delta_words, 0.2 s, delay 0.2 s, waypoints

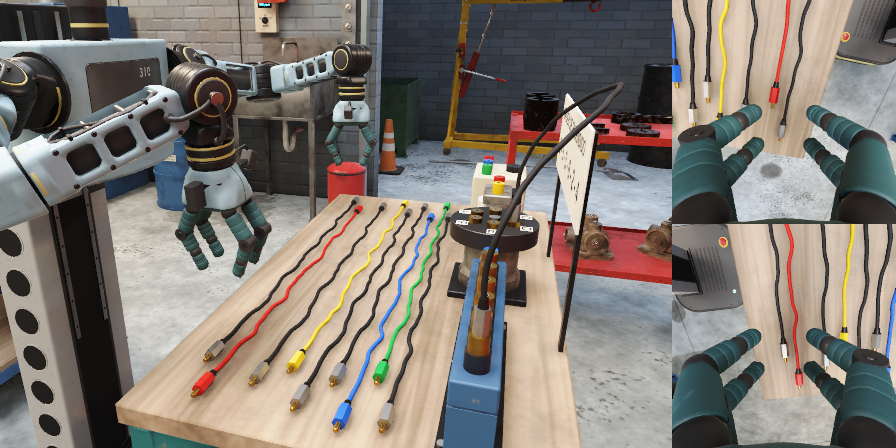R -146 292 673, 5 99 11, 92 -1 -40, 41, tips 19 -28 131, 19 28 131, -19 28 131, -19 -28 131. L 36 288 1237, 0 100 -7, -99 1 12, 40, tips 18 28 131, 19 -28 131, -19 -28 131, -19 28 131. Base. Camera 417, 0 34 94, 100 0 0

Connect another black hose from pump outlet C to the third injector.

R left 5 down 22 away 5 tipnear 6 ccw 6 tipleft 3 close 1t500500500i500501500m500500500r500500500 L left 5 down 25 away 16 tipaway 4 cw 10 tipright 1 open 1t500501500i500500500m500500500r500500500 B500500500
